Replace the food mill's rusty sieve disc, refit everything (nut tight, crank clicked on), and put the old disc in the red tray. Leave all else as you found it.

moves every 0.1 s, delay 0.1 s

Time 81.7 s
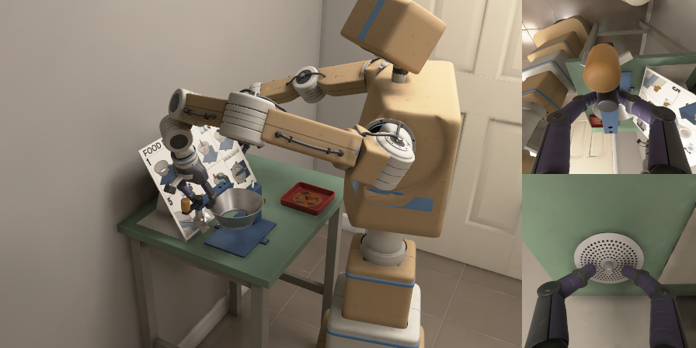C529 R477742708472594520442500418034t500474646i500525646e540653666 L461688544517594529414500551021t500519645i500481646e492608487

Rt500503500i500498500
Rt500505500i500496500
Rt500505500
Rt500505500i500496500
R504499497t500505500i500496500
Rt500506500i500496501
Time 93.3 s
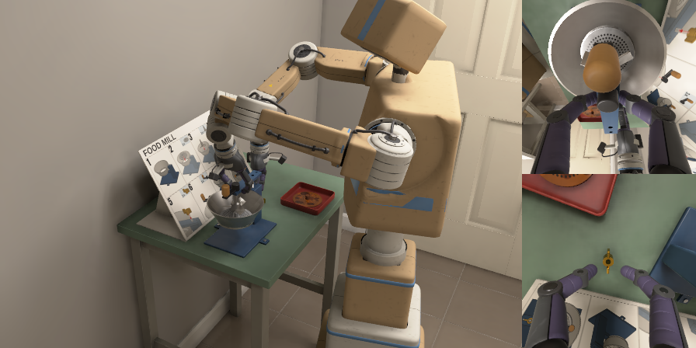C529 R498734637500600500474500404031t500476645i500524647e535633663 L482704590518594530414500551021t500519645i500481646e494621520

hold
hold
R501501499 L502499499
R501504500 L502500499
R502509501501499500500 L501502498
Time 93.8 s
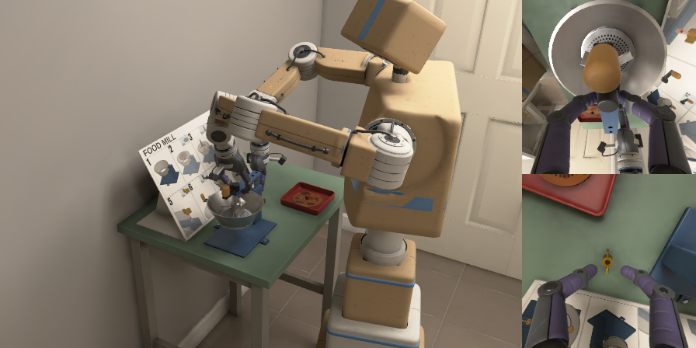C529 R498735637500600499474500404031t500476645i500524647e535633663 L482704590518594530414500551021t500519645i500481646e494621520

R502512501 L501503498
R501512500 L501504499
R501511499 L502504499
R501509499500500501500 L502502498
R501505499 L502500498
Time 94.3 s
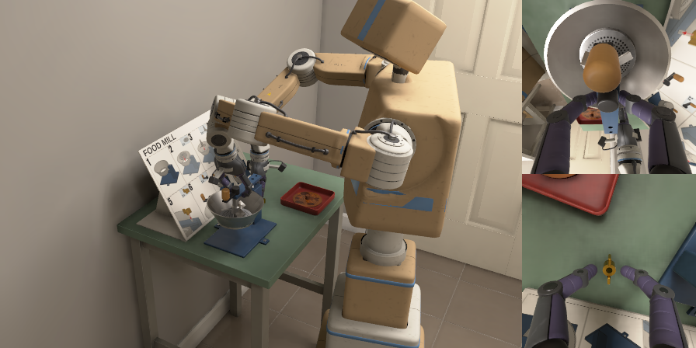C529 R498743638500600500475500403031t500476645i500524647e534638662 L482707590518594530414500551021t500519645i500481646e494624520

L501499498
hold
hold
Ri500501501
Rt500504501i500496501
L502499499
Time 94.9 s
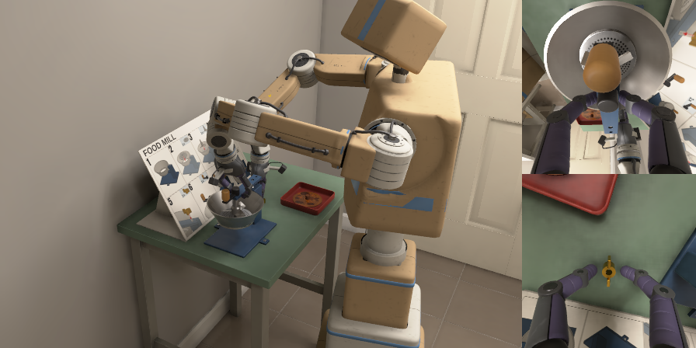C529 R498743638500600500475500403030t500477646i500523646e534639662 L482708589518594530414500551021t500519645i500481646e494624520

Rt500504500i500495500 L501499499
Rt500506500i500494500 L501501499
Rt500506500i500494500 L501503499
R502500500t500505500i500495500 L501504499
Rt500506500i500494500 L501504499
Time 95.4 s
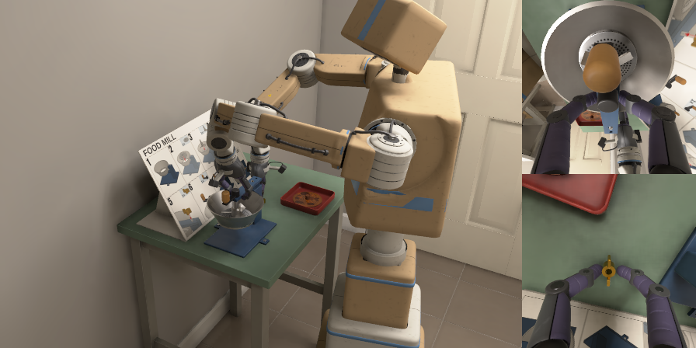C529 R498743638500600500475500403016t500484646i500517647e534638662 L482710590518594530414500551021t500519645i500481646e494625521

Rt500506500i500494500 L501505499
Rt500501499i500498499 L501504499
Rt500505497i500492496 L501502499
Rt500509496i500486494
Rt500511495i500483493
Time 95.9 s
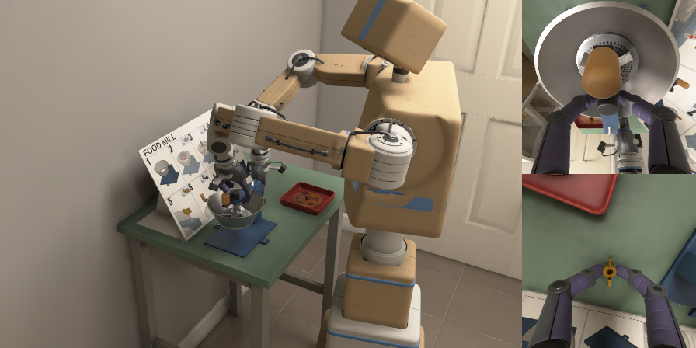C529 R498743638500600500475500403012t500486646i500515646e534639662 L482712590518594530414500551021t500519645i500481646e494627521

Ri500484494
hold
Rt500510496
Ri500485494
hold
L502499499t500484493i500527488
R501495498 Lt500494498i500510497
R502490498 Lt500501500i500499500
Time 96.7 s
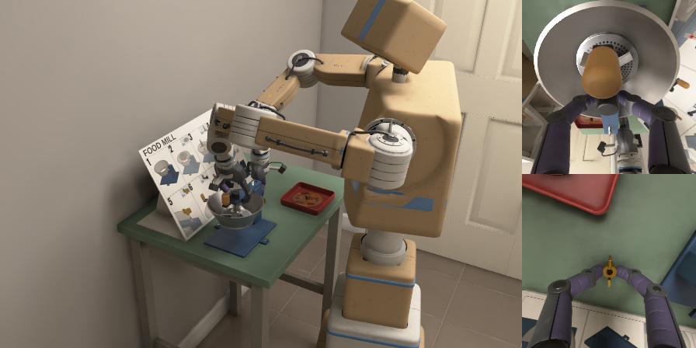C529 R498742638500600500475500403011t500486645i500514646e534638662 L482712590518594530414500551022t500519645i500481646e494627521

R501481499 L501497498t500503500i500497500
R501472499 L501495498t500504500i500495500
R501463496 L500489497t500517500i500483500
R500457493 L500482494t500517500i500483500
R500450492e501468497 L498474489t500512500i500488500
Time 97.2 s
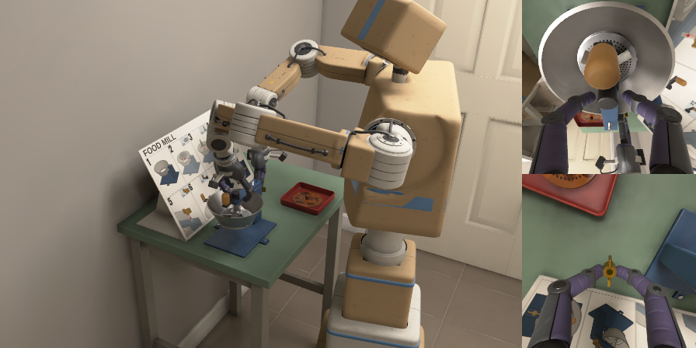C529 R498729637499600500475500403011t500486645i500514646e535631664 L482709589518594530414500551044t500531646i500470647e494625520

R500447490e501466494 L497470483
R499449487e501470492 L496470472
R498452484e500472488 L495471461
R497465475500501499500 L494473455
R495477467e490485471 L493474451
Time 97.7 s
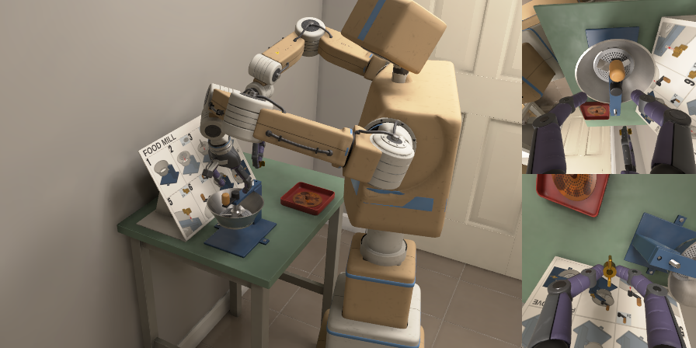C529 R497703631499600500474500403011t500486645i500514646e537614662 L479694576517594531414499551060t500538646i500462646e492615507

R493488459e487489463 L493474450
R493497456e486498462 L495476456e505483465
R495502462 L497482466e506486476
R497505473 L499488479
R499506485 L500493491
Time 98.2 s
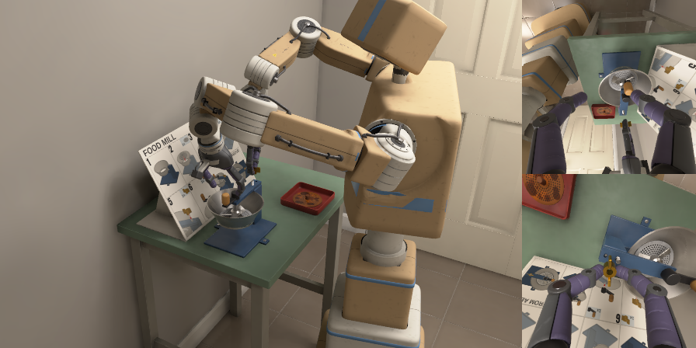C529 R493701609500600501474501404011t500487645i500514646e530611643 L475682552517593531414499551060t500538646i500462646e493605484

R500505495
hold
L502499500500500500500
hold
hold
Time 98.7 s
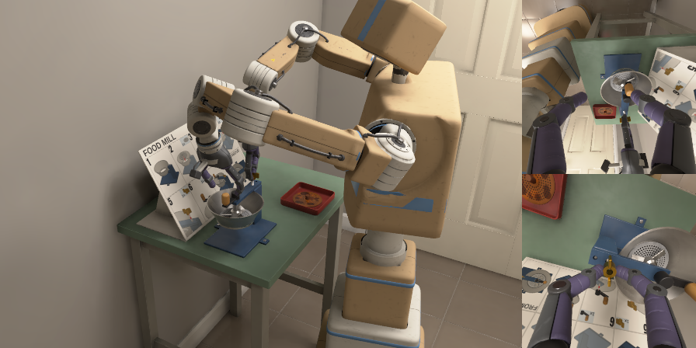C529 R493702607500600500474500404011t500487645i500514646e529612642 L475682552518594531414500551060t500538646i500462646e494605484

hold
hold
R502499502 L502499502
L502499503
R502499502
R502499501
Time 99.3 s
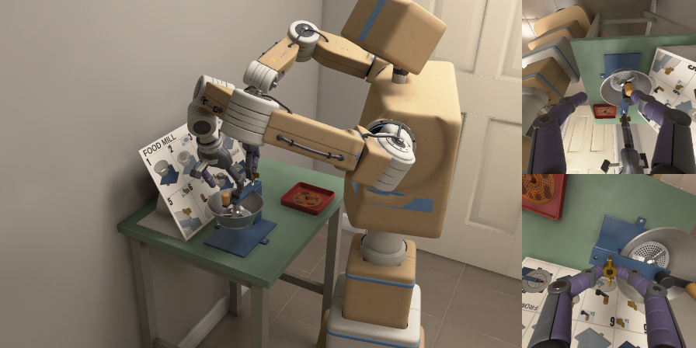C529 R493702608500600500474500404011t500487645i500514646e530612642 L475682552518594531414500551060t500538646i500462646e493605484

hold
hold
R501500500
R501501501
R501503501
R501505501
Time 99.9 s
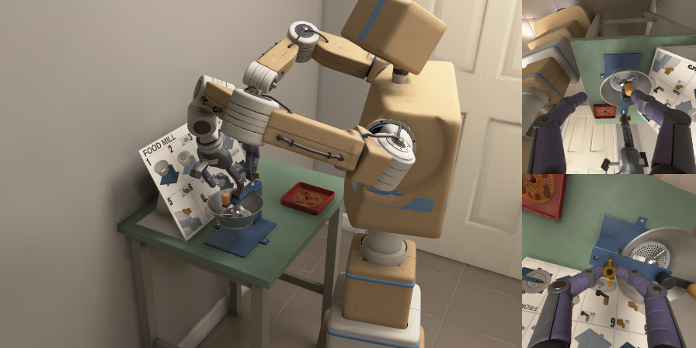C529 R493703608500600500474500404011t500487645i500514646e529613642 L475682552518594531414500551060t500538646i500462646e493605484

R502506500
R502506500
R502504500
R501502501
hold
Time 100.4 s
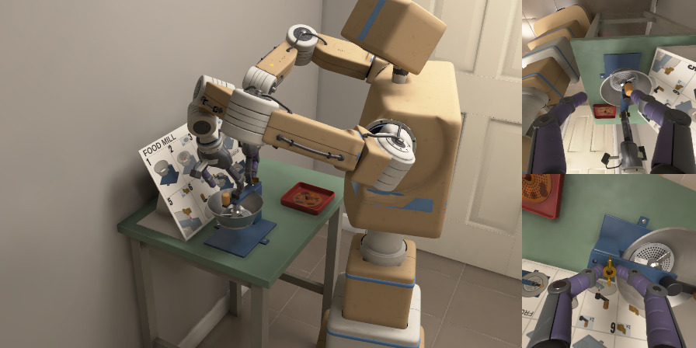C529 R493707608500600500474500404011t500486646i500514646e529615642 L475682552518594531414500551060t500538646i500462646e493605484

hold
Rt500508497i500489496
Rt500503499i500496499
Rt500499500i500501500
Rt500497500i500503500
Rt500495500i500505500
R502499500t500482500i500517500
Rt500472500i500527500
Rt500465500i500535500
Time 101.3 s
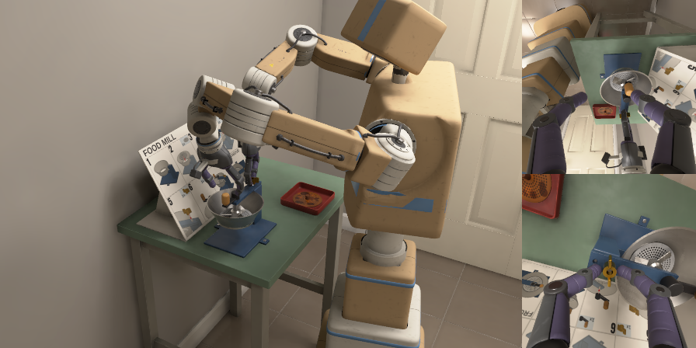C529 R492707608500600500474500404026t500479646i500521646e529615642 L475682552518594531414500551060t500538646i500462646e493605484

Rt500473500i500528500
hold
hold
hold
hold
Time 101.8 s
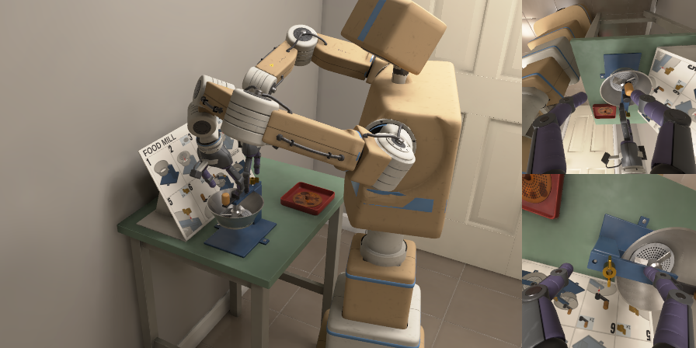C529 R493707608500600500474500404099t500442646i500557647e529615642 L475682552518594531414500551060t500538646i500462646e493605484

hold
R502499501
R502498505
R503498509
R504497512
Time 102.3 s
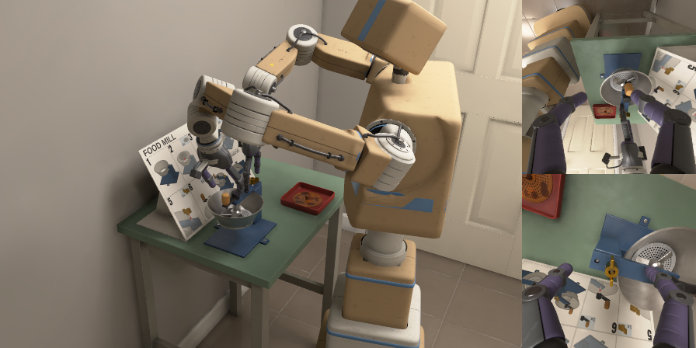C529 R493706609500600500474500404100t500441646i500558647e529615644 L475682552518594531414500551060t500538646i500462646e493605484

R504497513500501500500
R504497514
R504497514
R503496512
R502497511
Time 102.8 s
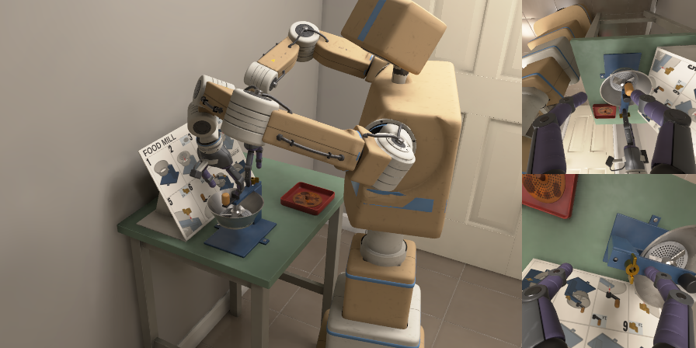C529 R494705616500600500473500404100t500441646i500558647e531614649 L475682552518594531414500551060t500538646i500462646e493605484

R498498513
R494499516
R498499517
R505499518
R512499516i500496501e507496514
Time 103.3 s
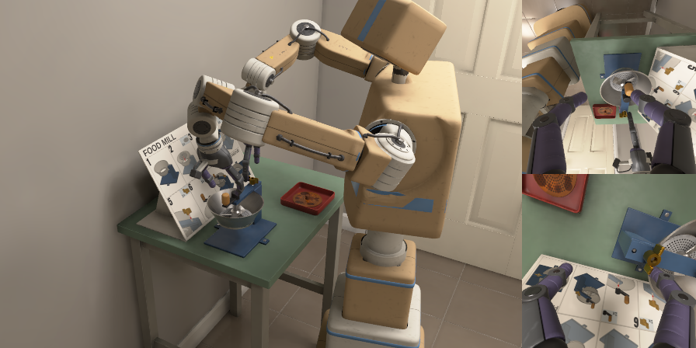C529 R493705625500600500473500404105t500441646i500563646e533613655 L475682552518593531414500551060t500538646i500462646e493605484

R517499511i500494501
R520499503i500493501
R520499494i500493501
R515499487
R509499482
